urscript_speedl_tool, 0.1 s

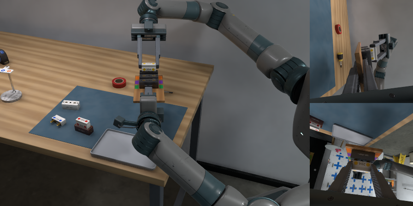R -22 554 1034, 1 49 -87, 100 1 2, 49. L -21 596 916, -2 8 100, 0 -100 8, 9. Camera 761, 0 57 82, 100 0 0

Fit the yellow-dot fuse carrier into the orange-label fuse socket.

speedl(in_tool([0.032, -0.003, 0.017, 0.00, -0.06, -0.01]), a=5) # right
rq_move(178) # right
speedl(in_tool([0.000, 0.000, 0.000, 0.00, 0.00, 0.00]), a=5) # left
rq_move(255) # left
